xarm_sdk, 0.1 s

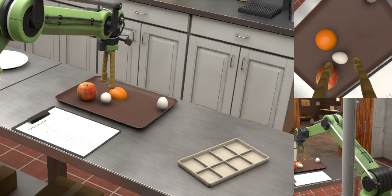R 1016 129 102, 0 0 -100, -49 -87 0, 53. Camera -419 -840 867, 79 44 -43, 51 -86 7
arm.set_servo_cartesian([1015.8, 129.1, 102.1, -179.9, 0.1, -29.3])
arm.set_gripper_position(471)

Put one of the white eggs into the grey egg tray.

arm.set_servo_cartesian([1018.2, 137.3, 101.5, -179.9, 0.1, -15.8])
